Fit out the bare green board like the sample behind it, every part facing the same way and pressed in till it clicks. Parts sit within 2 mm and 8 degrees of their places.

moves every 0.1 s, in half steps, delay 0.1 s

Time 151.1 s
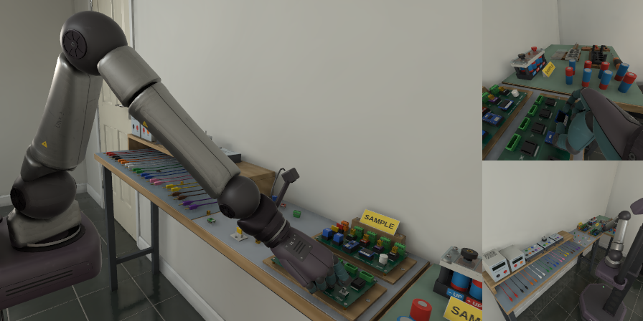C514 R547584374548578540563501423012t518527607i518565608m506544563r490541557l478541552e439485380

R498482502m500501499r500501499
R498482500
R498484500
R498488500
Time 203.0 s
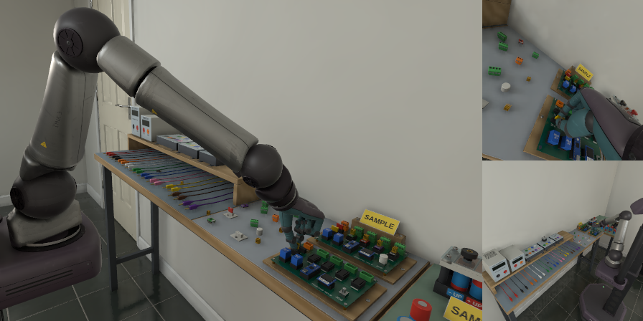C514 R536581397508600504581491559000t515541624i516554625m506545563r490542556l478542551e438484379

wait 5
R498502500
R498506500500502500500
hold
R496508500
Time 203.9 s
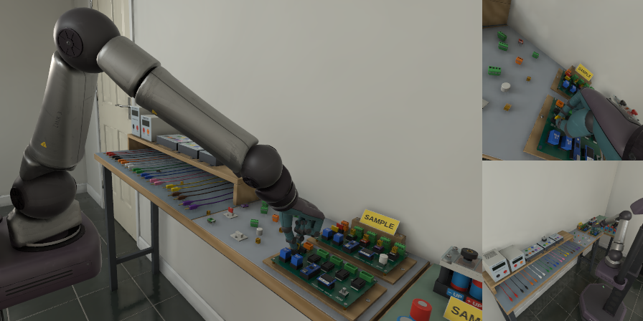C514 R536581397508600504581491558000t515541624i516554625m506545563r490542556l478542551e438484379

hold
R498506498
R500506498
hold
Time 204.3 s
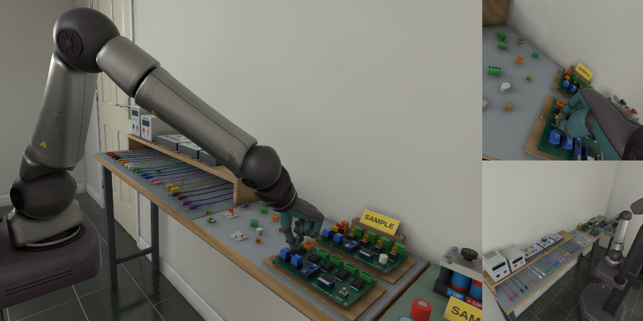C514 R536581397508600504581491558000t515541624i516554625m506545563r490542556l478542551e438484379

R498508496
hold
R498508498
R496508500
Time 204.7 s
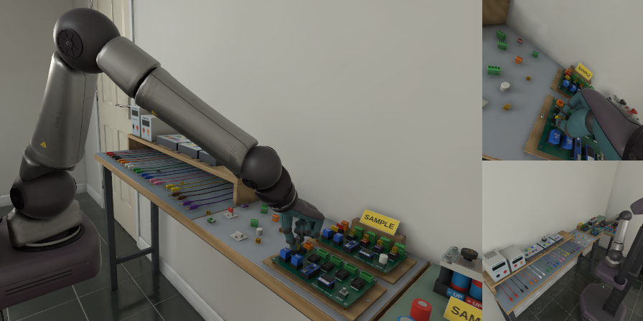C514 R536581397508600504581491558000t515541624i516554625m506545563r490542556l478542551e438484378

hold
R496508502
hold
hold
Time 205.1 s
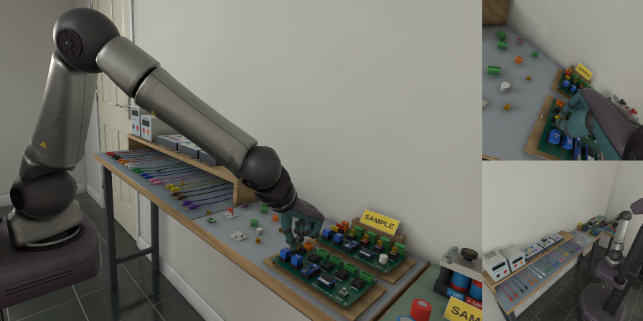C514 R536582397508600504581491558000t515541624i516554625m506545563r490542556l478542551e438484378

R498508500
R500508500
hold
R500510498
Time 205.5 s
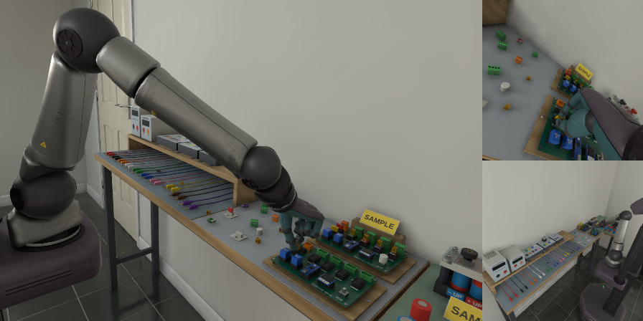C514 R536582397508600504581491558000t515541624i516554625m506545563r490542556l478542551e438484378

hold
R498510498
hold
R496510500
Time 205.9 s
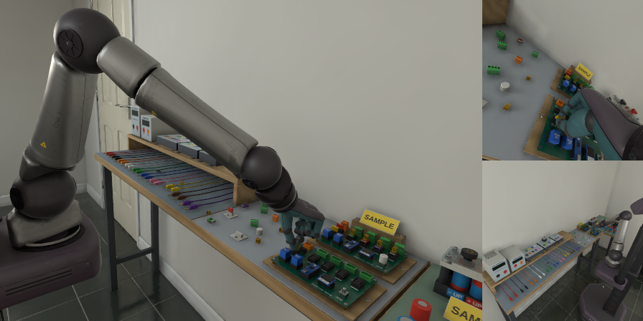C514 R536582397508600504581491558000t515541624i516554625m506545563r490542556l478542551e438484378

hold
hold
Rt505519492r500501499
hold
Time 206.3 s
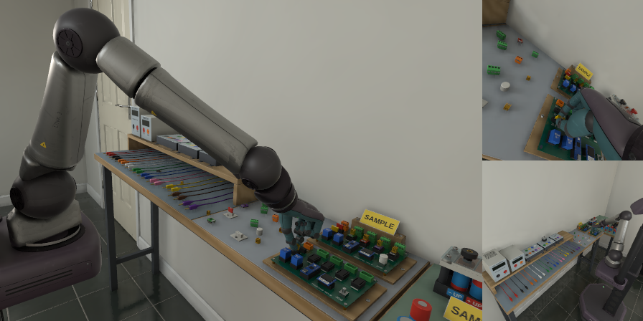C514 R536582397508600504581491558000t515541624i516554625m506545563r490542556l478542551e438484378

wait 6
Rt505526488i506472486
Rt505527486i506471484
R496512500
Ri506470484
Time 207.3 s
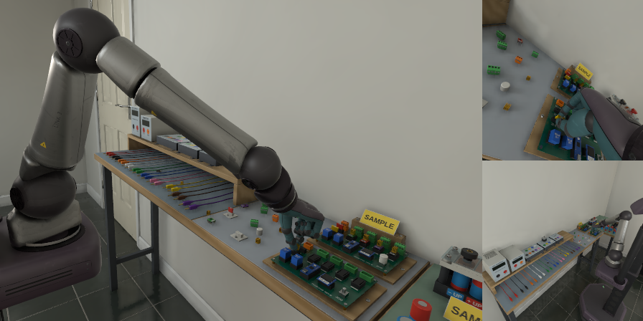C514 R536582397508600504581491558000t515542624i516554625m506545563r490543556l478542551e438484378

R496514500
hold
R496518500500500502500
hold
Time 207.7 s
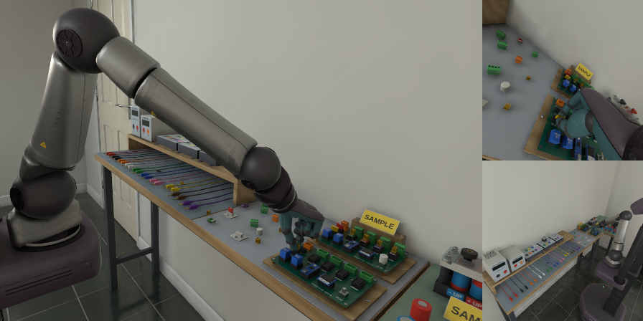C514 R536582397508600504581491558000t515542623i517554626m506545563r490543556l478542551e438484378

R496518500
Rt505525488i506469483
hold
hold
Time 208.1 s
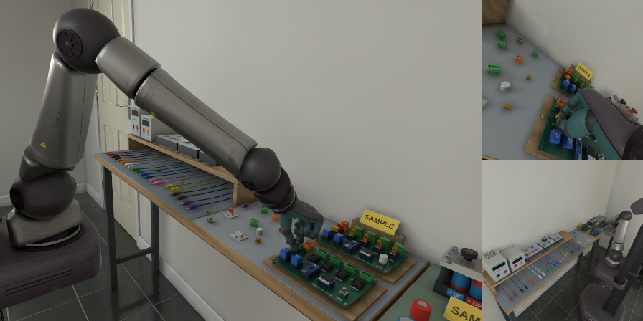C514 R536582397508600504581491558000t515543623i516555626m506545563r490543556l478542551e438484378

hold
hold
Rt506524489
hold
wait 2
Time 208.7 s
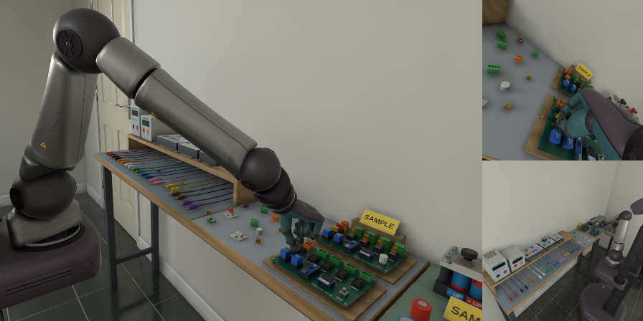C514 R536582397508600504581491558000t515543623i516555626m506545563r490543556l478542551e438484378

hold
hold
R494516499
R492516499
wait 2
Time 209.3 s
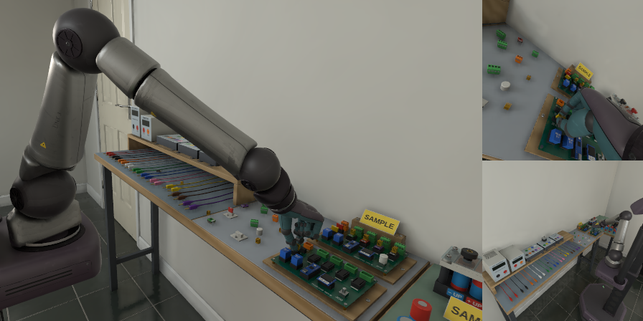C514 R536582397509600504581491558000t515543623i516555626m506545563r490543556l478542551e438484378

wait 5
Rt506523489i507468482
hold
hold
hold
R492516499
hold
R492520499
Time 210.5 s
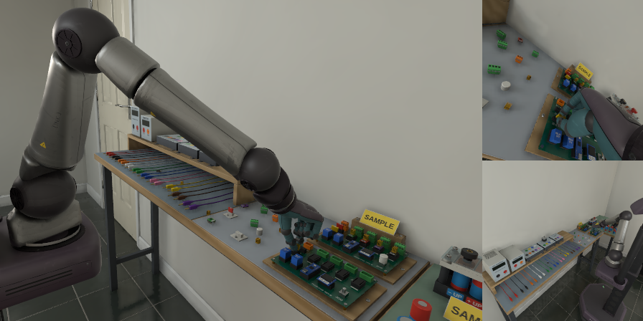C514 R536582397509600504581491558000t515544623i516555626m506545563r490543556l478542551e438484378

R492524497
R490526497500500504500t504526487i506469483
R490528497
hold
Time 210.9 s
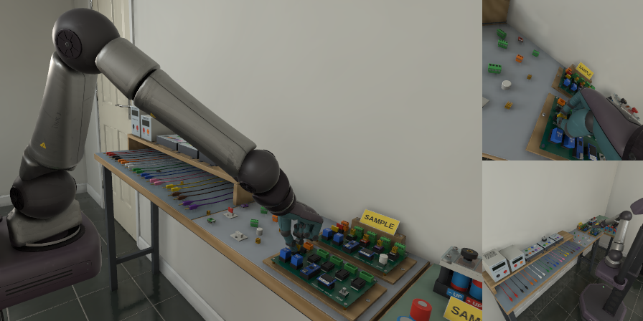C514 R535583397508600504581491557000t514545622i516556626m506545563r490543556l478542551e438485378

hold
R494524499
hold
hold
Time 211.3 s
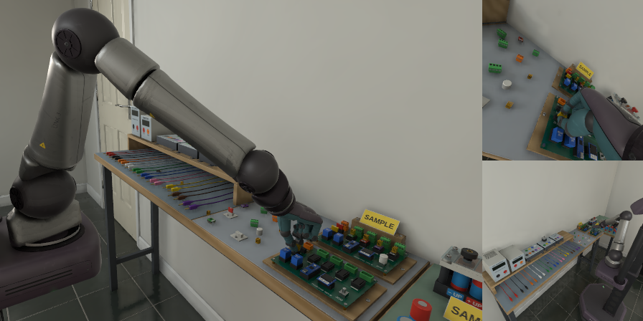C514 R535583397508600504581491557000t514546622i516558626m506545563r490543556l478542551e438485377

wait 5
R494518499
R496514500
R496510500
R496506500498500502500
R496506500
Rt503518491i504474488
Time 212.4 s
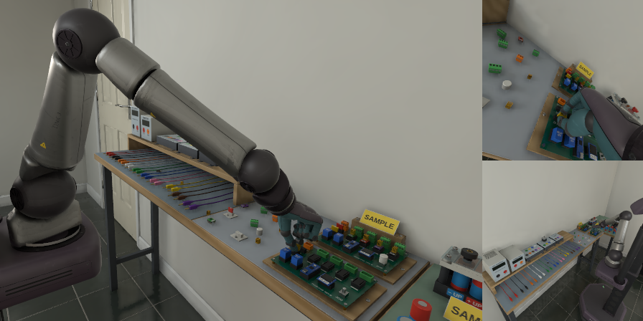C514 R535583397508600504582491557000t514546622i516557626m506545563r490543556l478542551e438484378

Rt501506497i501491497
Rt500499500i500501500
Rt500497500i500503500
Rt500495500i500504499
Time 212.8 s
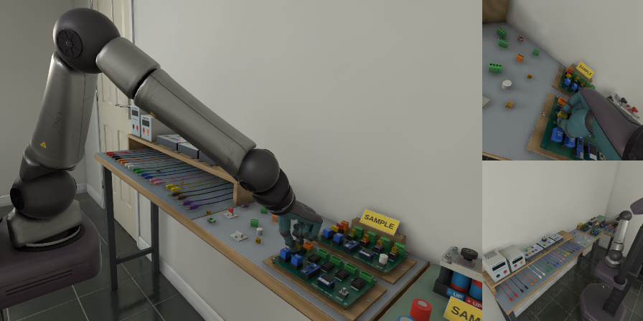C514 R535583396508600503582492557000t514545622i516560627m506545563r490543556l478542551e438484378

Rt500490502i499503499m500500502r500498504l500498504
Rt501488503i499501499m500499507r500499503l500499503
Rt501485503m500499505r500498506l501498506
Rt502484503i500499500r500499504l501500503
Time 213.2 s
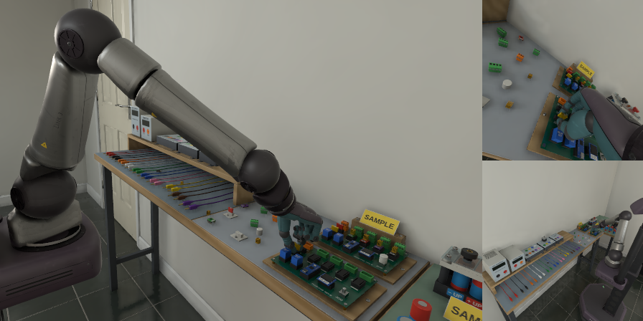C514 R535583397508600503582492557000t514541622i516563626m507544568r490541559l478540554e438484378

R498498500t502483503i500499500m500499504l500500503
R498494500t502482504i500499500r500500502l500500502
R498494500t502482504r500500502
Rt502483503m500500502r500500502
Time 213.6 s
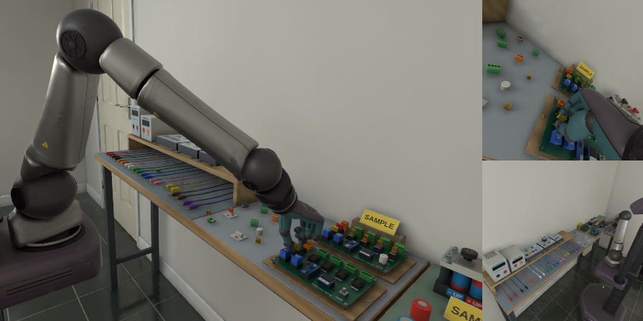C514 R536583397507600503581492557001t515536623i516561625m507542572r490540563l478540558e438484379

Rt501484502m500501502r500500502l501500501
Rt501484502r500500502
Rt500484502l501500501
hold
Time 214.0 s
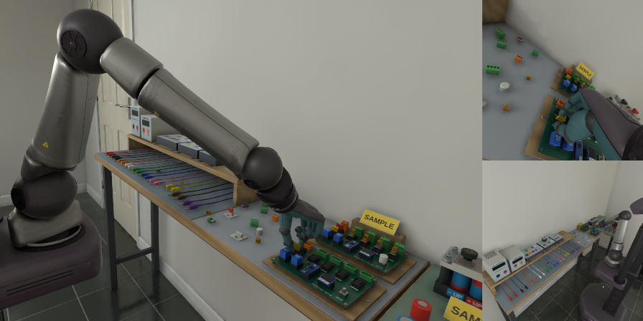C514 R536582397507600503581492557004t516533624i516561625m507543574r490540566l479540559e438484379

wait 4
R494500497
R496496500t499484503
R496484500
R496472498500500498500
R496466496502496498500
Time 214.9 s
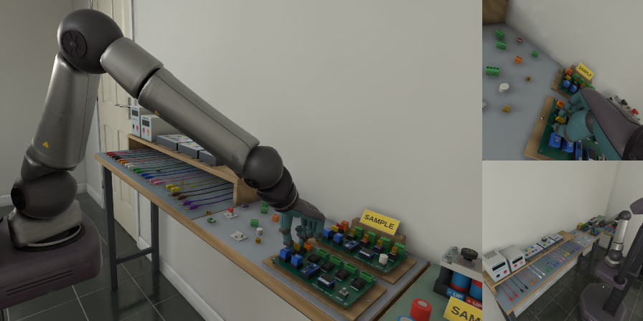C514 R537582398507600503581492557008t515529625i516561625m507543574r490540566l479539559e438484379

R499466494502492498500t499490500
R499476494504488498500t499493500
R501486494506486497500t499498499
R502494496506488497500t500510499
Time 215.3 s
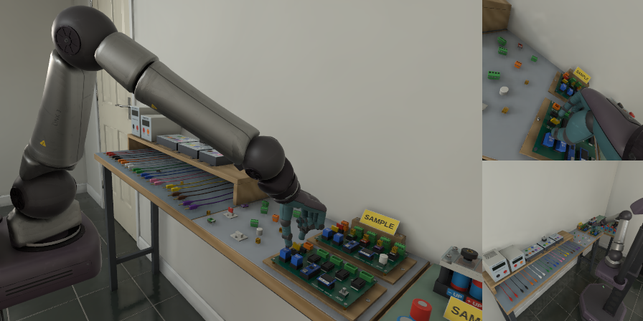C514 R536576397508600505579491560018t515519626i516561625m507543574r490540566l479539559e436483379

R500496498504490498500t500512498
Rt500510499
hold
hold
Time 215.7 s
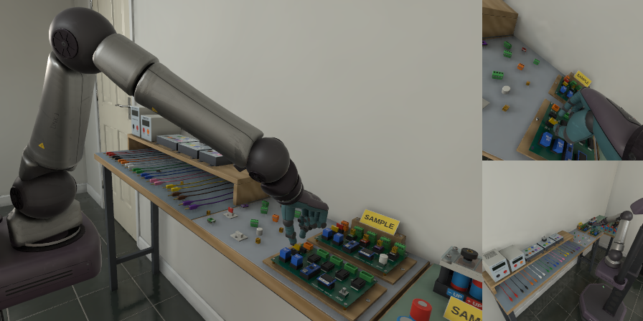C514 R537576397509599508575488565007t515530625i516561625m507543574r490540566l479539559e437484376

hold
hold
Rt504502500i499504501m500500501
Rt527512497i499527501m499501514r500499505l500499501
Rt545530484i502554493m497529546r498509534l499500516
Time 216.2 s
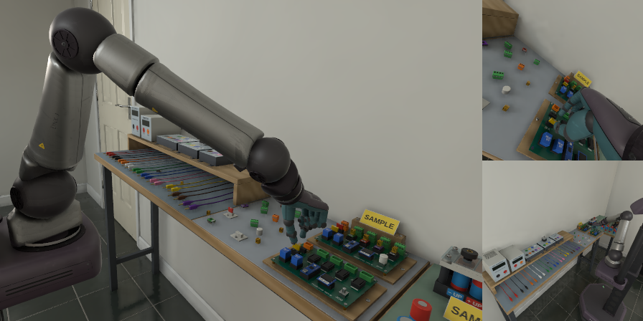C514 R537576397509599508575488565006t518533625i515564626m507543575r490540566l479539559e437485376

Rt544546469i508564480m495582543r494551553l492520540
Rt520553458i507550474m497600513r492595530l482563537
Rt497544463i508526481m501574485r493587500l481577511
Rt490525479i505510491m503530483r499548482l486557487
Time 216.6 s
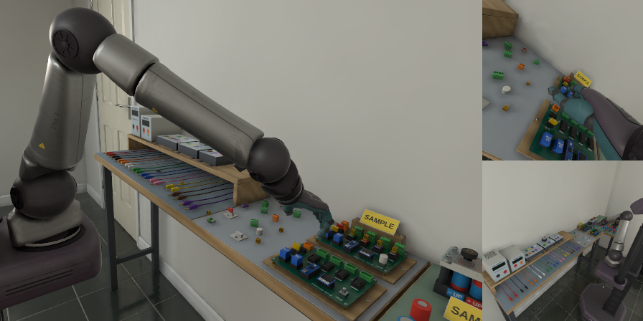C514 R537576397509599508575488565032t569586588i522635606m502633618r482612619l466580606e437485376

Rt493508495i502499502m502506495l496522486
Rt498493506i495477518m500478513r502495503l499503496
Rt494479513i491445527m499433515r503457516l503480511
Rt483465512i493423519m501405482r506415497l512440508
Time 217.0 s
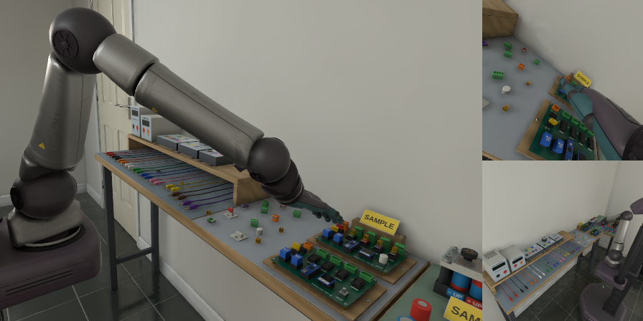C514 R537576397509599508575488565016t559598580i522625614m504633618r483632608l458616591e437485376

Rt470457502i497439506m502427454r506417460l517428481
Rt472464493i500466498m503467458r504451451l514448461
Rt480477493l509483466
Rt491492496m500498493l503497486
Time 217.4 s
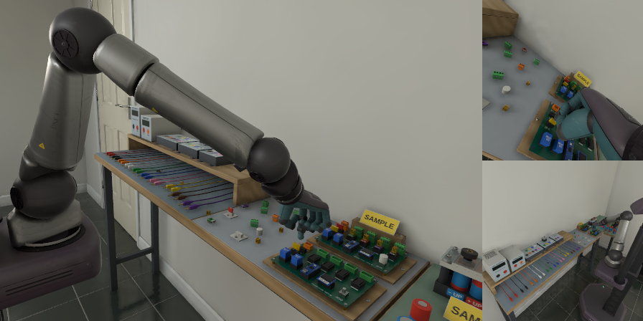C514 R537576397509599508575488565000t528551584i516555626m506544580r490540574l476539571e437485376

Rt498497498i500498500m500500495r500500494l501500494
Rt498497499i501495499l500500496
Rr500501497
hold
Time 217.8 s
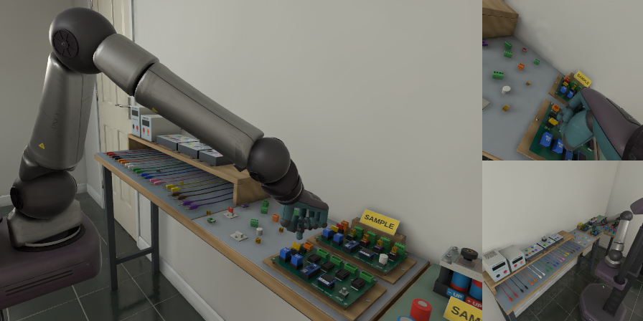C514 R537576397509599508575488565000t522545581i517550625m506544575r490540567l477539560e437485376

hold
R498500500
R498502500
hold
R498502500
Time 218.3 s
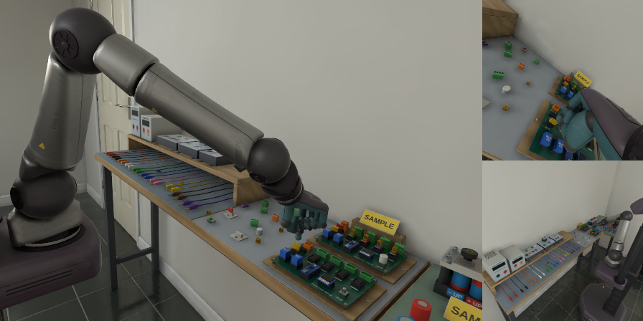C514 R537576397509599508575488565000t521544581i517549625m506544574r490540566l477539560e437485376

hold
R498502500
hold
R498502502
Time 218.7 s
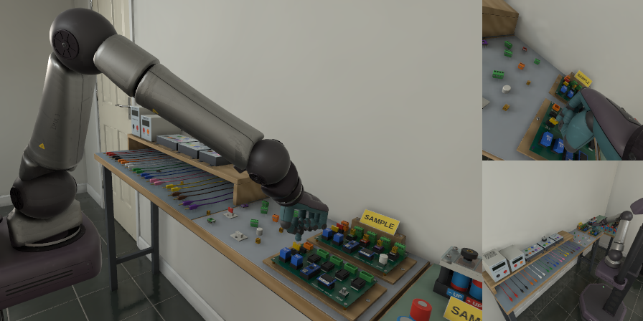C514 R537577397509599508575488565000t521544581i517549625m506544574r490540566l477539560e438485376

hold
hold
R500500500
hold
hold
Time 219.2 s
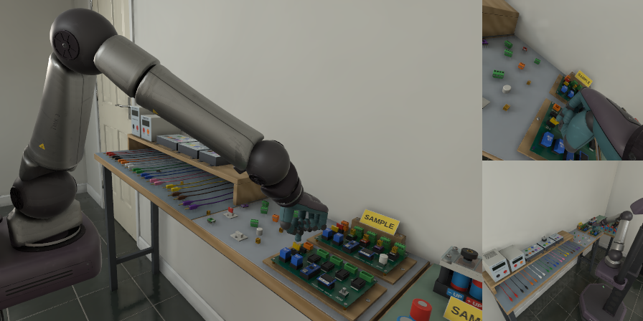C514 R537577397509599508575488565000t521544581i517549625m506544574r490540566l477539560e438485376

R498498500
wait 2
R498500500
R498504500500500498500
R498506500
R496506500
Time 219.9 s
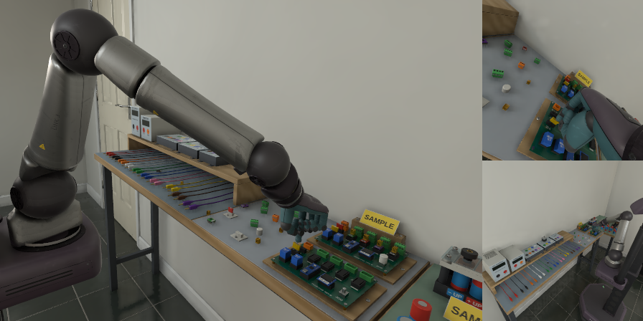C514 R537578397509599508575488565000t521544581i517549625m506544574r490540566l477539560e438485376

R496504500
R498504500
R498504500
R498506500i500499500
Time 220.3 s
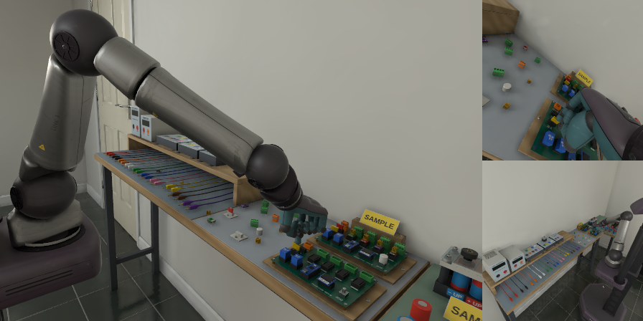C514 R537579397509599508575487565000t521544581i517548625m506544574r490540566l477539560e438485375

R496506500i500499500
R496506500500500502500
R494508499
R494510499
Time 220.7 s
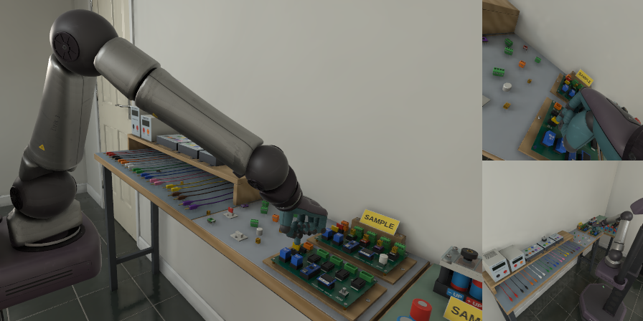C514 R537579397509599508575488565000t521544581i518547624m506544574r490540566l477539560e438486375

hold
R496512500
Ri499503501
Ri499504501
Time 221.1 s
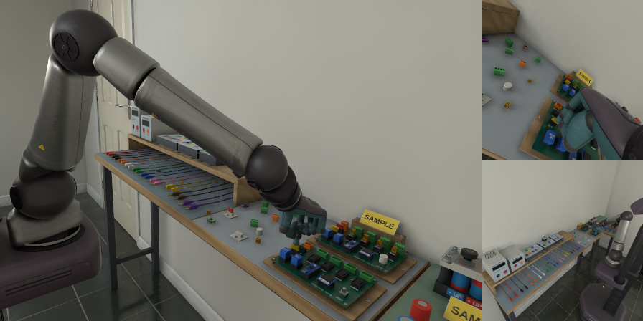C514 R536579396509599508575488565000t521544581i518544623m506544574r490540566l477539560e438485375

hold
Ri499503501
Ri499504502
hold
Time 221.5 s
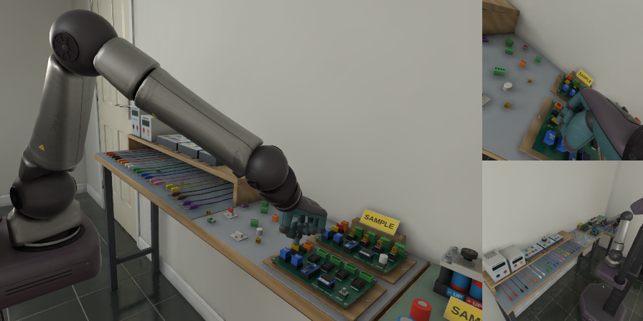C514 R536579397509599508575488565000t521544581i518545623m506544574r490540566l477539560e438486375

hold
Ri499505502
Ri499506502
Ri498507502
Ri498509502
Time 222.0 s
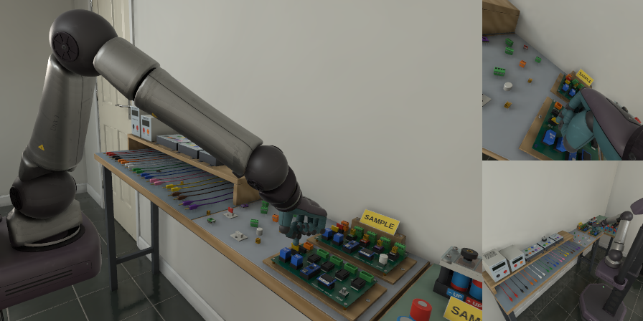C514 R536579396509599508575488565000t521544581i518545623m506544574r490540566l477539560e438486375

Ri498508502
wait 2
Ri498508502
R500512502i498509502
R498516502
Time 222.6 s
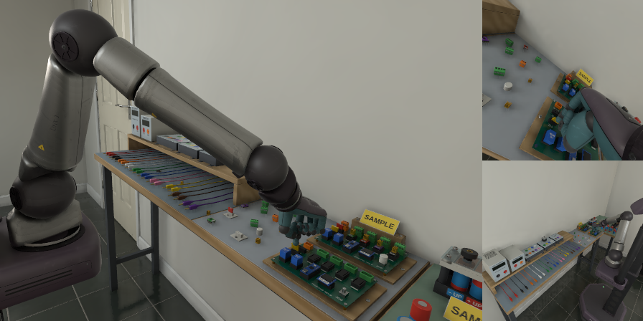C514 R536579396509599508575488565000t521543581i518545624m506544574r490540566l477539560e438486375

R498520502
R496526502i498510503
R496530502
hold
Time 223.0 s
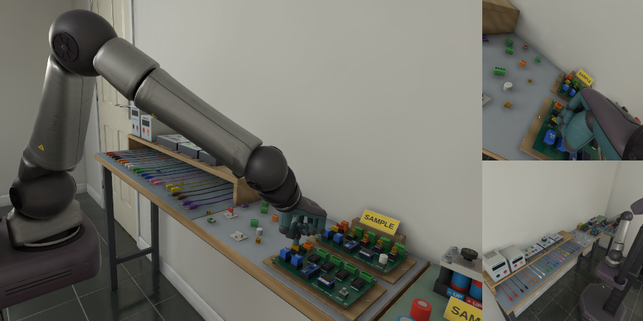C514 R536579396509599508575487565000t521543581i518545623m506544574r490540566l477539560e439486375

R496530500i498512503
Ri498511503
hold
hold
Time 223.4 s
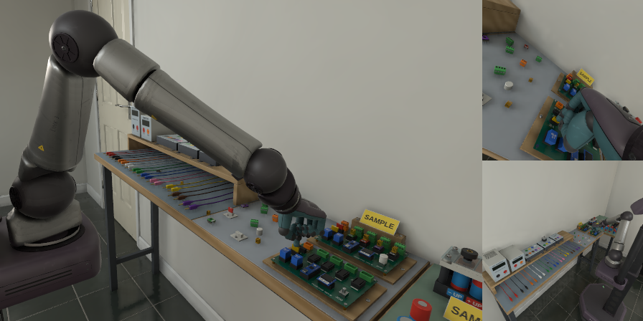C514 R536580397510599508575487565000t521544581i517548625m506544574r490540566l477539560e439486374

R498516500
R500510500i498508502
R502502502
R502494502500500500500
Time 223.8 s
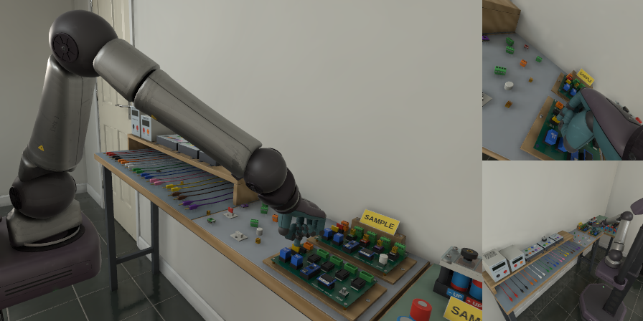C514 R536580397509599508575487565000t521544581i517550625m506544574r490540566l477539560e439486375

R502490502
R502486502i499502500
R500482502i501494498
R500482502
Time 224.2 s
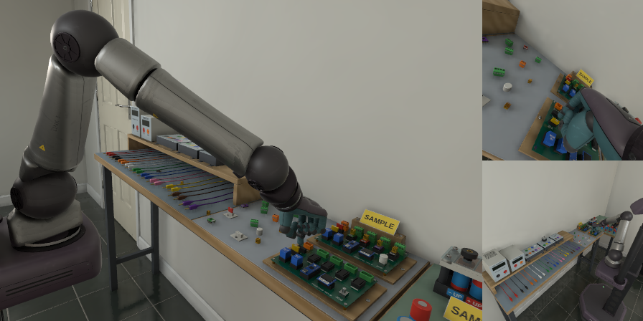C514 R537579397509599509575487565000t521544581i516556627m506544574r490540566l477539560e438486375

R498486500i501496499
R498492500i501495499
hold
Ri500498499
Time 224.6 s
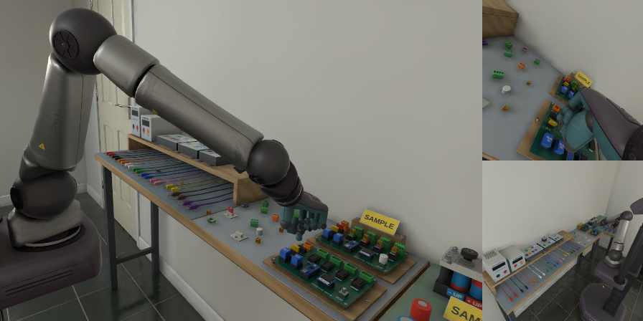C514 R537577397509599508575487565000t521544581i517550625m506544574r490540566l477539560e438485376

hold
R498498500
R498492500i500502501
R498484500i500502501
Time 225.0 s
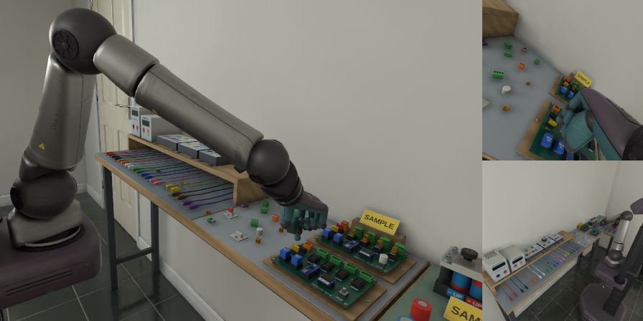C514 R537576397509599508575487565000t521544581i518545624m506544574r490540566l477539560e438485376

hold
hold
hold
hold
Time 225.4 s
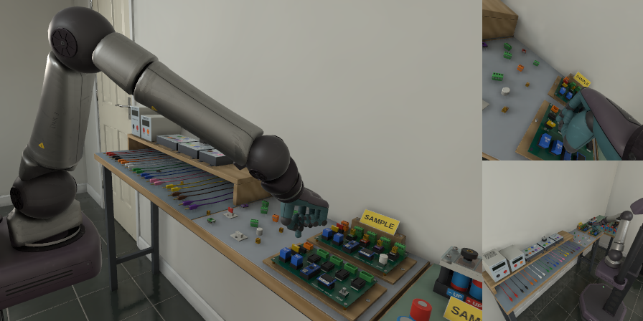C514 R537575397509599508575487565000t521544581i518547624m506544574r490540566l477539560e437484377

Rt500501502i499504501
Rt499498517i497518504
Rt497481538i497538504l501500500
Rt495458540i498549499
Rt495449523i500540495l501500500
Rt498463505l501500500
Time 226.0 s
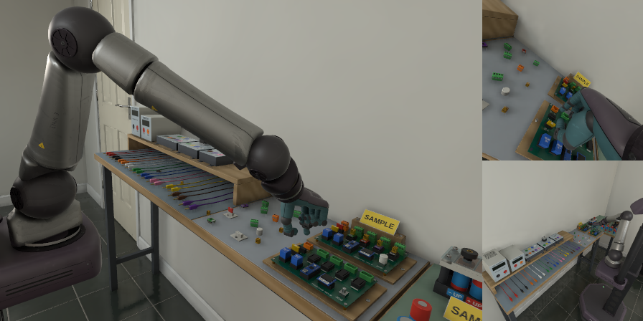C514 R537575397509599508575487565022t518526618i514583629m506544574r490540566l478539560e437484377

Rt499481498
hold
hold
R486486519t500505501i500496500
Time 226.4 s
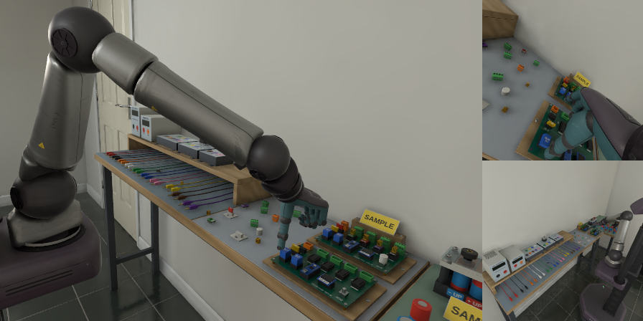C514 R537575397509599508575487565070t515488623i515602625m506544574r490540566l479539560e437484377

R470476541500502500500t500516501i500488500
R446480579498506502500t500515501i500490500
R425498607498508504500t500512500i500493499
R413512626498510504500t500512500i500491500
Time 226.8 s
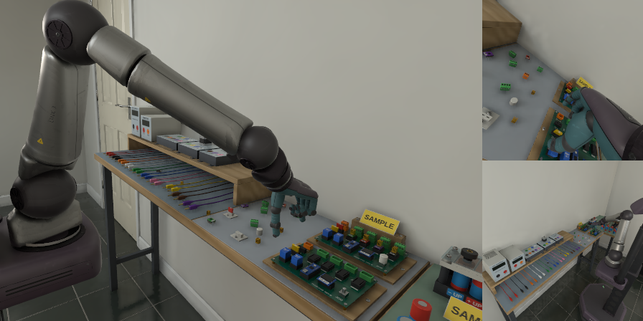C514 R531572406509599508576488564049t515503624i515590626m506544574r490540566l479539560e433481380

R409518632498510504500t500513500i500489500
R409518632498510502500t500512500i500489500
R409516628498510502500t500510500i500489500
R414516616498508502500t500509500i500488500
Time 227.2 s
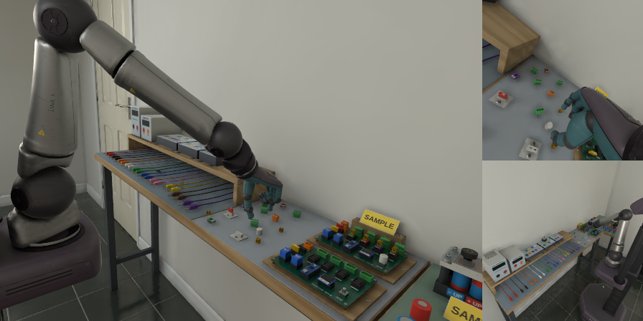C514 R516575429507600506580491559029t515517624i515578626m506544574r490540566l479539560e423476391

R424514601500506502500t500508500i500487500
R436512582t500509500i500493500
R448510561t500508500i500493500
R466512541t501506499i501491498m500500499r500500499l500500499
